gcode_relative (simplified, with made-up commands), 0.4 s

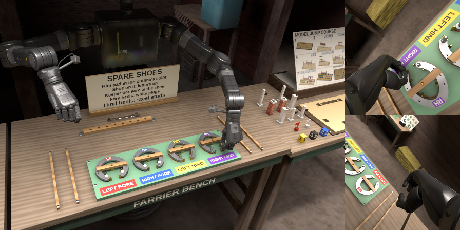R 524 -357 301, 0 1 -100, 94 35 0, 10, tips 17 29 106, 17 65 108, 7 43 74, -10 40 66, -22 39 59. L 585 276 55, -37 6 -93, -91 16 38, 5, tips 15 -36 124, 24 -57 125, 6 -55 125, -10 -42 56, -22 -42 51. Base. Camera 1368 -402 920, -72 37 -59, 40 91 7

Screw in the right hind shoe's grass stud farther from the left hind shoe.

T2 G91 G1 X-1.1 Y-1.3 Z0.2 A0.2 B0.4 C-48.8 S0.0
T2 M100 (thumb) 0.2 0.5 -0.7
T2 M100 (index) -0.6 -0.1 0.3
T2 M100 (middle) -0.1 0.6 0.0
T2 M100 (ring) 0.8 -1.6 -0.5
